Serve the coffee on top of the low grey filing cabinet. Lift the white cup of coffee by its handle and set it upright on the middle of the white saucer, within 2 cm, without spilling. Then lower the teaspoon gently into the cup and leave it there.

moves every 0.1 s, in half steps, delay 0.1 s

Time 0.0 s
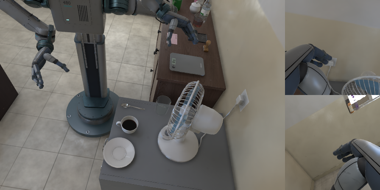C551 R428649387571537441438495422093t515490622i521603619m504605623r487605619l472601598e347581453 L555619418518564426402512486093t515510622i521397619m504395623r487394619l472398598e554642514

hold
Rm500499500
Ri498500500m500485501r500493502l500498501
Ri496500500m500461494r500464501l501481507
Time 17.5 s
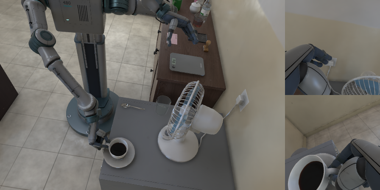C551 R483719347578557474450532419000t509540620i517556621m506537576r492529565l482531556e404645433 L555619418518564426402512486093t515510622i521397619m504395623r487394619l472398598e554642514

R501500502468478508500t505490501i499507500m500499508r499502509l500500510
R501500502475480507500t502497501r499503507l500501509
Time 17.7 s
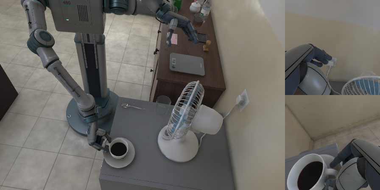C551 R483719347578557474457519412013t512526621i515572623m506537581r492528570l482531561e403645433 L555619418518564426402512486093t515510622i521397619m504395623r487394619l472398598e554642514

R498500501485488505500r500501503l500501502
Ri500499500r500501502l500501502
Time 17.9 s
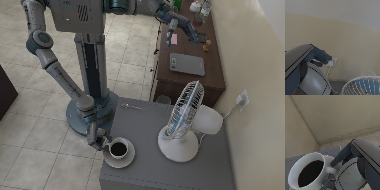C551 R483719347578557475464509407016t515523622i515572623m506536585r491530576l482531567e401647433 L555619418518564426402512486093t515510622i521397619m504395623r487394619l472398598e554642514

Rm500500501l500501502
Rl500500503
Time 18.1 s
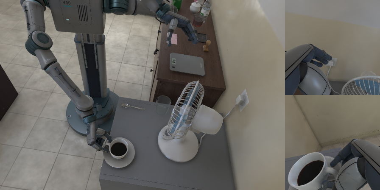C551 R483719347578557475465506406016t515523622i515572623m506536586r491531577l482532567e401647433 L555619418518564426402512486093t515510622i521397619m504395623r487394619l472398598e554642514

hold
R498498501t500497500i500504500
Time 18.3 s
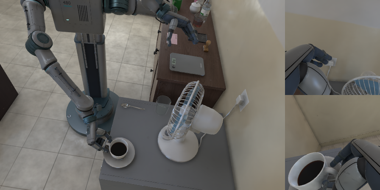C551 R483719347578557475465506407015t515523622i515571623m506536586r491531578l482532569e401647433 L555619418518564426402512486093t515510622i521397619m504395623r487394619l472398598e554642514

R490488502l500500501
R482476504i500503500
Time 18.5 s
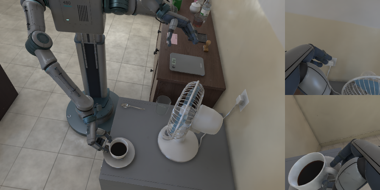C551 R483719348578557475465506407016t515523622i515572623m506536587r491531578l482532570e400647433 L555619418518564426402512486093t515510622i521397619m504395623r487394619l472398598e554642514

R470462507
R466456512
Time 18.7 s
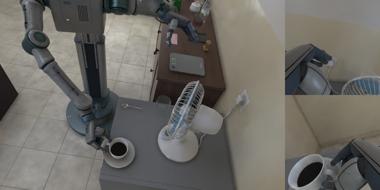C551 R481717348578557474465506407020t514521622i515575623m506536587r491532578l482532570e397644431 L555620418518564426402512486093t515510622i521397619m504395623r487394619l472398598e554642514

R469462510
R479474508
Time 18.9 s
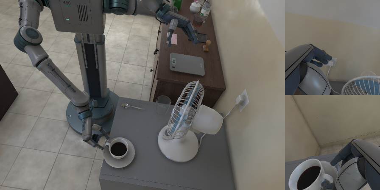C551 R477712349578557474465506407020t514521622i515575623m506536587r491532578l482532570e391638428 L555619418518564426402512486093t515510622i521397619m504395623r487394619l472398598e554642514

R490488502
R497496499
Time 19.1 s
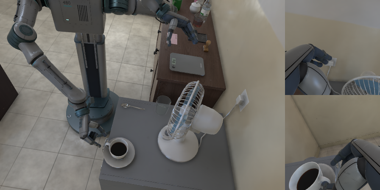C551 R475709350578557474465506407020t514521622i515575623m506536587r491532578l482532570e388635427 L555619418518564426402512486093t515510622i521397619m504395623r487394619l472398598e554642514

hold
hold
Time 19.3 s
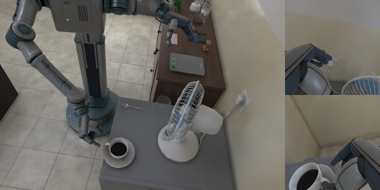C551 R474709350578557475465506407020t514521622i515575623m506536587r491532578l482532570e387634427 L555619418518564426402512486093t515510622i521397619m504395623r487394619l472398598e554642514

hold
Li499500500m500507501r500502501
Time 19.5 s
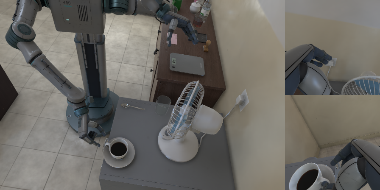C551 R474709350578557475465506407020t514521622i515575623m506536587r491532578l482532570e387634427 L555619418518564426402512486093t515510622i521397619m504395623r487394619l472398598e554642514

Li497500500m500531498r500521503l500508504
Li495500500m501551485r500546496l502530507
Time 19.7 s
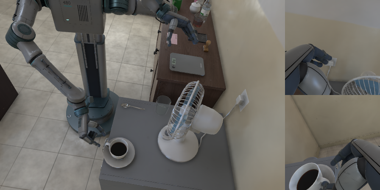C551 R474709350578557475465507407020t514521622i515575623m506536587r491532578l482532570e387634427 L555619418518564426402512486093t515510622i521397619m504396623r487395620l472398598e554642514

Lm502555472r503565471l507557493
Li497500500m502537471r504551461l509558472
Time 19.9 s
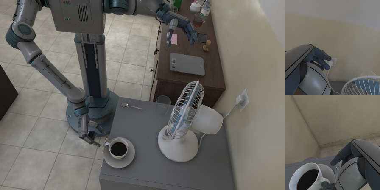C551 R475709350578557475465507407020t514521622i515575623m506536587r491532578l482532570e387634427 L555619418518564426402512486085t515510622i518397619m504424621r487415623l472408603e554642514

Lr503529463l508538470
Lm501506491r502509480l504515477
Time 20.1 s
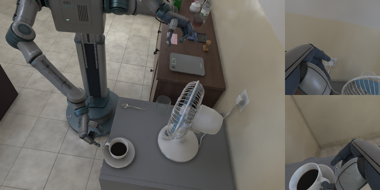C551 R475709350578557475465507407020t514521622i515575623m506536587r491532578l482532570e387634427 L555619418518564426402512486069t515510622i516397619m505456600r490460599l477452596e554642514

Lm500504493l502503493
R498498501 L499500498t500493500i500506502m500503494r500501497l502502494
